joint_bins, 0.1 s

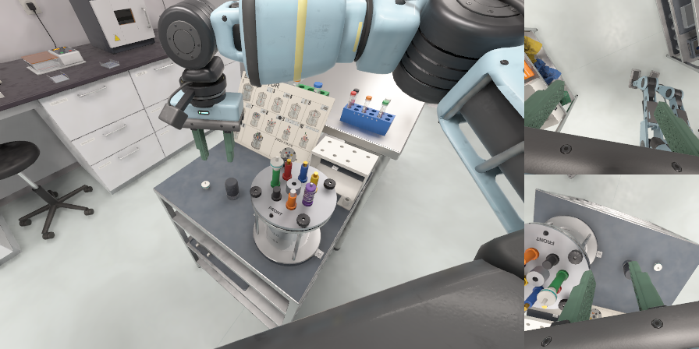R joints 130 13 -100 83 110 -87 -90, 498 -28 336, 1 0 -100, 37 93 1, 42. L joints 130 87 -79 126 -70 114 -136, 306 408 388, 0 0 -100, 0 -100 0, 110. Torso joints 460. Base. Head -16 46. Camera 154 -25 618, 67 -19 -72, -27 -96 0

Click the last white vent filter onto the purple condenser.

128 129 128 129 128 128 128 97 128 127 128 129 129 128 129 255 128 136 139 125 128 128
